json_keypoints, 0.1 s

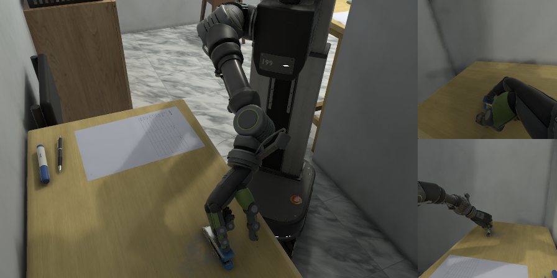R 723 87 49, 47 54 -70, 72 -69 -5, 25, tips 16 23 114, 17 77 113, 7 50 71, -12 46 63, -26 44 58. Camera 1083 180 564, -72 -30 -62, -39 92 0
{"arm": {"points": [667.1, 21.6, 132.7, 707.0, 102.1, 50.0, 739.2, 71.3, 47.7], "thumb": [16.3, 23.0, 113.6], "index": [17.2, 77.4, 113.2], "middle": [6.7, 50.3, 70.5], "ring": [-12.1, 46.1, 63.3], "little": [-26.3, 43.6, 58.2]}}

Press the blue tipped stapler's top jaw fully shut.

{"arm": {"points": [661.6, 14.0, 164.5, 701.4, 94.6, 82.0, 733.4, 64.0, 79.5], "thumb": [16.5, 23.1, 113.6], "index": [17.2, 76.4, 113.2], "middle": [6.7, 49.8, 70.1], "ring": [-12.1, 46.1, 63.4], "little": [-26.3, 43.5, 58.2]}}
